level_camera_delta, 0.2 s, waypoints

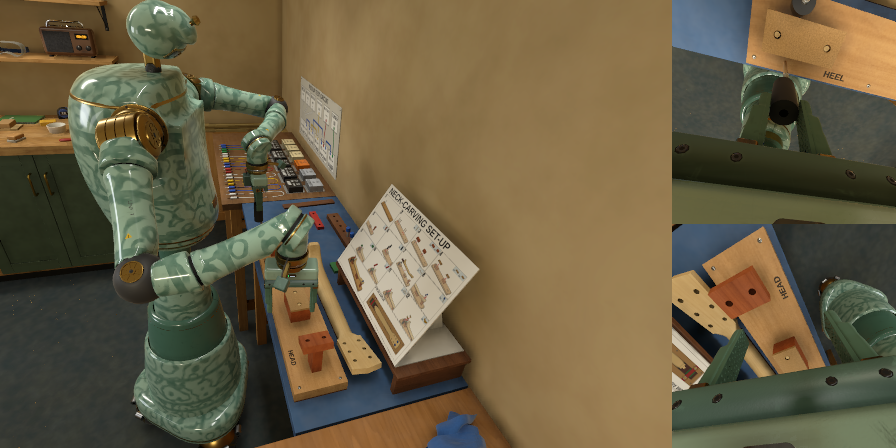R -55 597 624, 0 100 0, -99 0 -10, 84. L -214 600 1096, 0 100 0, 33 0 -94, 29. Base. Camera 1656, 4 51 86, 100 -8 0

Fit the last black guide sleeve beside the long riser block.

R500500500 L506502502500500500471 B500500500
